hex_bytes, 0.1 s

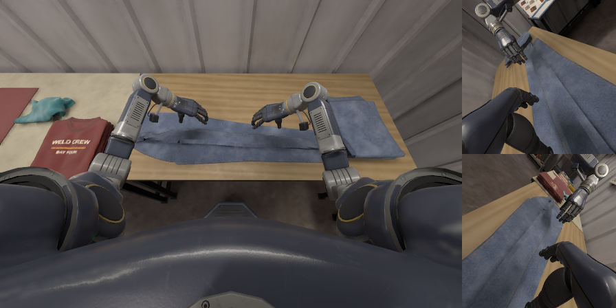R 165 599 406, -1 99 11, -100 -1 3, 96, tips 15 -12 123, 21 104 125, 4 107 126, -13 107 122, -28 104 102. L -177 598 433, 2 99 11, -100 2 3, 96, tips 15 12 123, 21 -104 125, 4 -106 126, -13 -107 121, -27 -103 103. Base. Head 0 66. Camera 1536, 0 91 41, 100 0 0

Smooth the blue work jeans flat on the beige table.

7B77F68988007E68010008008008008008008008008008008008008008008008007A580289A8017E8818000800800800800800800800800800800800800800800800800800800800800
